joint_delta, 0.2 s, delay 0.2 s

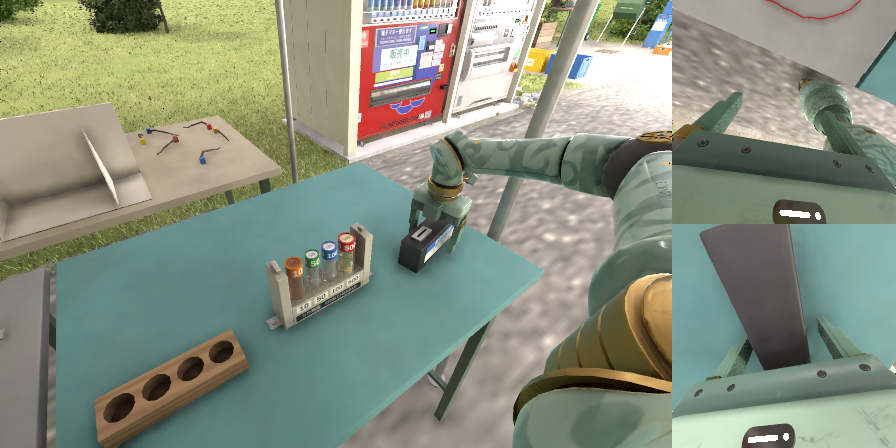R joints 108 85 -115 80 -110 85 -124, 416 -607 28, 1 1 -100, -100 -6 -1, 90. L joints 31 134 -14 112 164 -102 38, 337 460 323, 0 0 -100, 0 -100 0, 110. Torso joints 251. Base. Head -44 38. Camera 166 -60 499, 57 -55 -61, -69 -72 0

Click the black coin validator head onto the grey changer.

R500502501503497498503451 B500500500 E500500
